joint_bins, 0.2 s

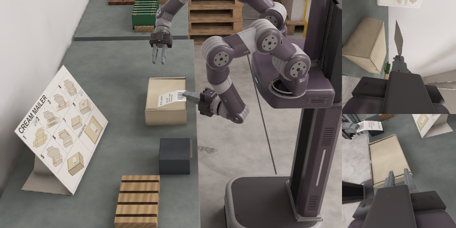R joints 20 47 23 69 -123 -69 46, 544 -175 154, 12 78 -61, 98 -17 -2, 28. L joints 14 45 45 116 -50 -107 71, 424 109 156, 83 -55 0, 1 1 100, 0. Torso joints 716. Base. Camera 439 1548 1103, 3 -81 -58, -100 -1 -3

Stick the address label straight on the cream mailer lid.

128 129 124 131 128 128 127 77 76 122 133 120 183 121 152 1 128 128 128 128
